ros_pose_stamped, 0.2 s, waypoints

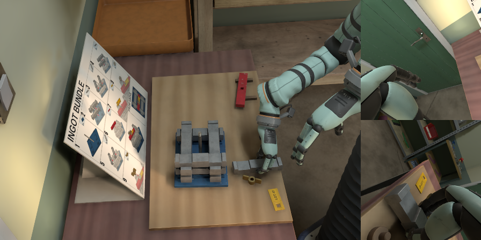R 377 -248 30, 30 -9 -95, 47 88 6, 25, tips 12 21 104, 17 58 105, 3 59 105. L 469 -35 403, 0 0 -100, -100 0 0, 81, tips 13 10 103, 18 -89 104, 3 -90 105. Base. Camera 885 228 962, -33 -59 -74, -84 54 -5
right_pose: {position: {x: 0.3768, y: -0.2478, z: 0.0298}, orientation: {x: 0.246, y: 0.956, z: -0.008, w: 0.158}}
right_gripper: {position: 0.0246}
right_thumb: {thumb_x: 0.0124, thumb_y: 0.0211, thumb_z: 0.1043}
right_index: {index_x: 0.0173, index_y: 0.0580, index_z: 0.1054}
right_middle: {middle_x: 0.0033, middle_y: 0.0588, middle_z: 0.1053}
left_pose: {position: {x: 0.4686, y: -0.0352, z: 0.4027}, orientation: {x: 0.707, y: -0.707, z: -0.001, w: 0.000}}
left_gripper: {position: 0.0806}
left_thumb: {thumb_x: 0.0127, thumb_y: 0.0103, thumb_z: 0.1033}
left_index: {index_x: 0.0178, index_y: -0.0890, index_z: 0.1043}
left_middle: {middle_x: 0.0034, middle_y: -0.0895, middle_z: 0.1053}
base: {forward: 0.0000, left: 0.0000, turn_left: 0.000}

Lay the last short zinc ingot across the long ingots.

right_pose: {position: {x: 0.3736, y: -0.2513, z: 0.0470}, orientation: {x: 0.247, y: 0.956, z: -0.008, w: 0.159}}
right_gripper: {position: 0.0100}
right_thumb: {thumb_x: 0.0153, thumb_y: 0.0466, thumb_z: 0.0954}
right_index: {index_x: 0.0173, index_y: 0.0410, index_z: 0.0993}
right_middle: {middle_x: 0.0037, middle_y: 0.0498, middle_z: 0.1024}
left_pose: {position: {x: 0.4687, y: -0.0354, z: 0.4026}, orientation: {x: 0.707, y: -0.707, z: -0.002, w: 0.001}}
base: {forward: -0.0001, left: 0.0000, turn_left: 0.000}
